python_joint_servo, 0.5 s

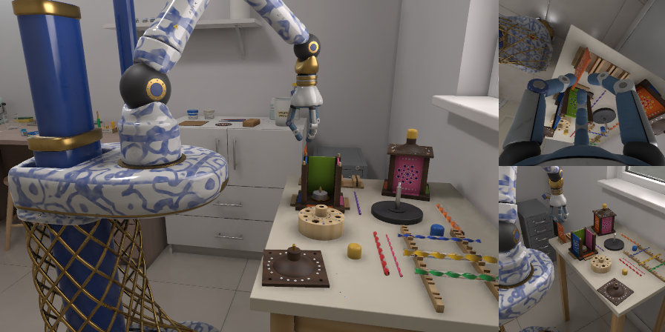R joints -53 28 -16 105 10 46 34, 409 294 145, 2 2 -100, 100 -4 2, 22, tips 0 -19 146, 16 10 146, -17 9 146. Torso joints 527. Base. Camera 463 -757 363, -20 94 -28, 98 21 -2
arm.servo_j([-0.923, 0.493, -0.281, 1.838, 0.183, 0.811, 0.592])
arm.gripper.move(0.022)
arm.move_thumb(0.000, -0.019, 0.146)
arm.move_index(0.016, 0.010, 0.146)
arm.move_middle(-0.017, 0.009, 0.146)
torso.move(0.527)
base.move(0.000, 0.000, 0.000)

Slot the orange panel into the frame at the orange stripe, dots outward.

arm.servo_j([-0.919, 0.550, -0.267, 1.882, 0.174, 0.688, 0.566])
arm.gripper.move(0.013)
arm.move_thumb(0.000, -0.014, 0.146)
arm.move_index(0.012, 0.008, 0.146)
arm.move_middle(-0.014, 0.007, 0.146)
